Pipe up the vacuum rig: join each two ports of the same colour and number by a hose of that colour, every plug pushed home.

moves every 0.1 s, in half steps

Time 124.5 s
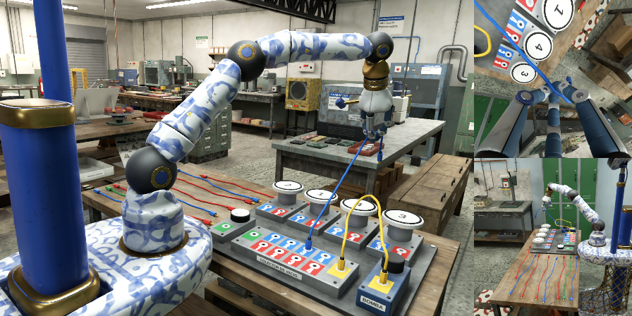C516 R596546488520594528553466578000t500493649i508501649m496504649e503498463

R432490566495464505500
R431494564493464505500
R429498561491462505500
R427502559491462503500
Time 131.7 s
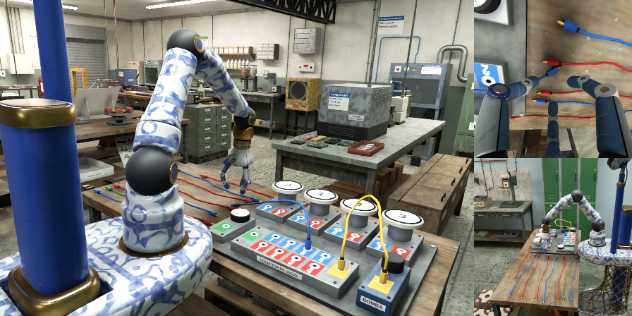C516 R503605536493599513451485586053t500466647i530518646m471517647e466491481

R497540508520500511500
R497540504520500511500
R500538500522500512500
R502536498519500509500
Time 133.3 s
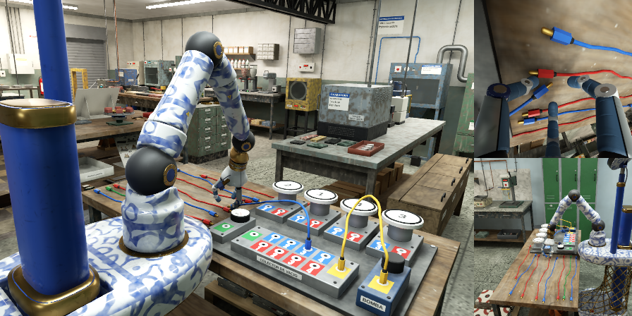C516 R496617535483594529453466581053t500466647i530518646m471517647e478493478

R504472501
R504476501e483490493
R502480500
R502486500
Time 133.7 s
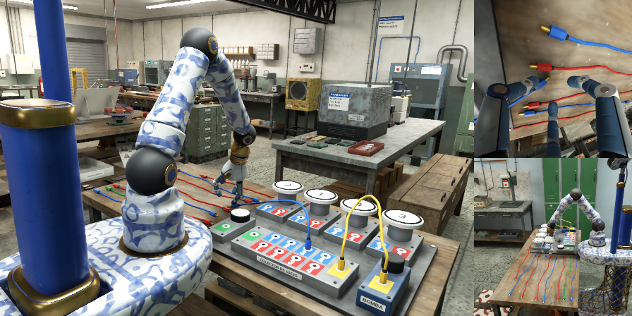C516 R496612535483594529453466581053t500466647i530518646m471517647e475490477

hold
hold
Rt500501500
R500496500498504500500t500507500i495497500m505497500
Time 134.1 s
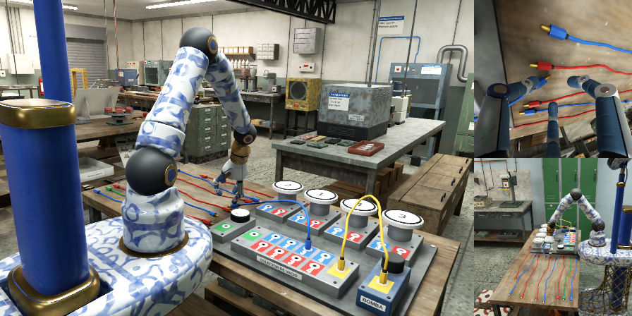C516 R497612535483594529453466581052t500466647i530518646m471517647e475490476

R502490500498510500500t500512500i491494500m510494500
R502488500496522497500t500512500i490494500m510494500
R504490501492534497500t500506500i492495500m505497500
R504492503490542498500t500503500i496498500m504498500
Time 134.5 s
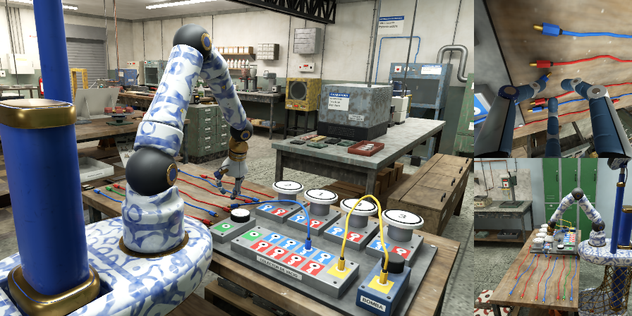C516 R497610535490595528469470590029t500478647i520511646m480512647e471489476

R505496505488548500500t500503499i498499499m503498499
R507496505486552502500t500509496i492495496m510494495
R507498505485552504500t500501500i499499500m501499500
R507500505485550506500t500498501
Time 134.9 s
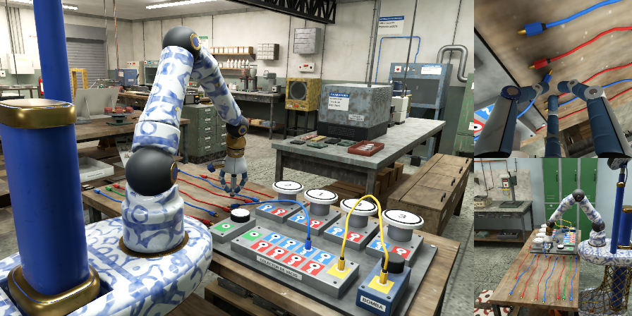C516 R499609536497598521504479598019t500483645i516509645m485508645e463490480

R507502505485550506500
R508502503485550508500e470522534
R506502503485550508500t500499500
R507504505485550508500
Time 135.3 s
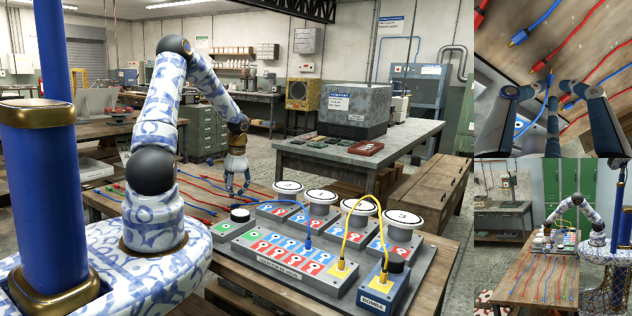C516 R501610537497599511540491591024t500480647i518510646m483510646e458494486

R507504505484550510500
R505504505486550510500
R506504503486550510500
R506506503486550510500
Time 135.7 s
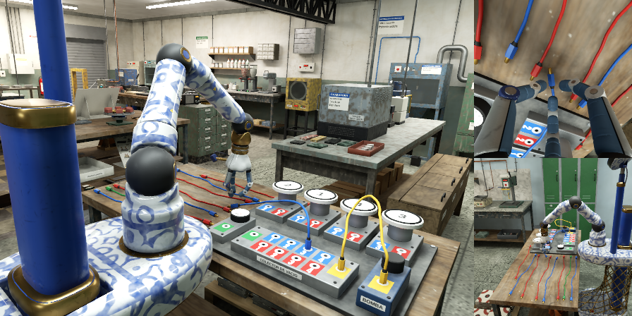C516 R502610537492600502570504571024t500480646i518510646m482510646e456499492

R508506503486550512500
R508506503486550512500
R506506503488550510500e506528523
R506506503490550511500
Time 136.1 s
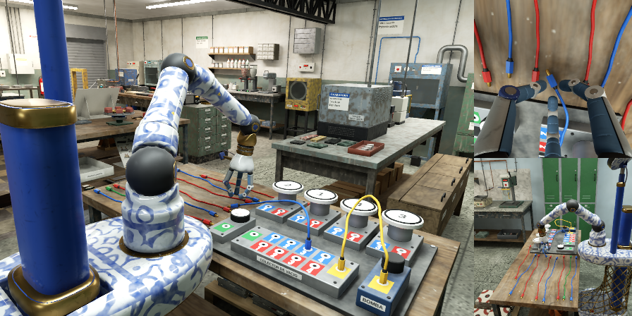C516 R503612538484599497590516540025t500480646i518510646m482510646e458505498

R506508503490550511500
R506508501492550511500
R504510499494548511500
R504508501496540510500
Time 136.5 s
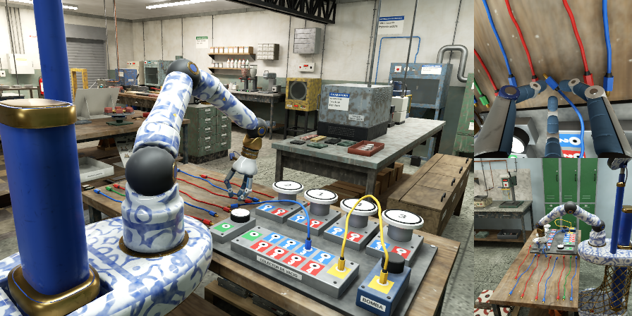C516 R503614538476597499597524505025t500480646i518510646m482510646e461509500

R504508501499532508500
R502506500501522504500
R500504498502514502500e497504504
R498502500500506502500
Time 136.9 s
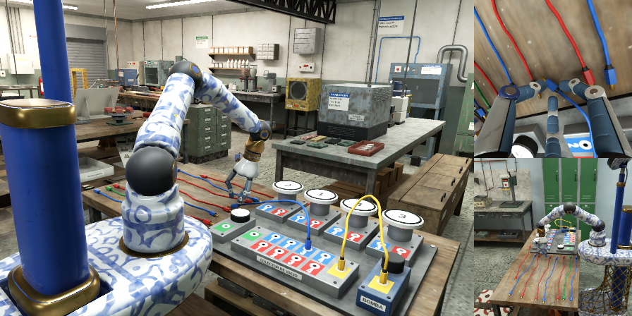C516 R504615538473596503596527491025t500480646i518510646m482510646e462510501

hold
hold
hold
R501504496
R499508492
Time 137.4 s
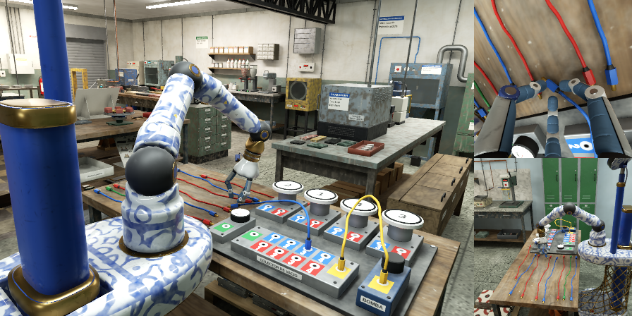C516 R504615538472596502596528491025t500480646i518510646m482510646e462511501

R498512489
R497514491500498498500
R499514494
R501516496
